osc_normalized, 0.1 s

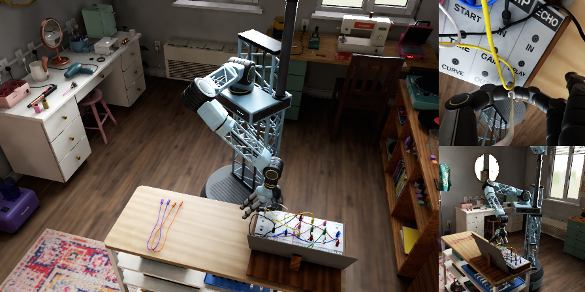R 336 549 73, 6 -3 -100, 88 -47 6, 5, tips 0 -17 157, 30 108 169, 0 12 159, -30 107 170. Base. Camera 1189 1318 1410, -46 -62 -63, -80 60 0

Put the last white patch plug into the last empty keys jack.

[0.001, -0.001, 0.021, 0.000, 0.000, 0.000, 1.00, 0.000, 0.000, 0.000, 0.000, -0.018, 0.010, 0.000, 0.000, 0.000, 0.000, -0.013, 0.002, 0.000, 0.000, 0.000]
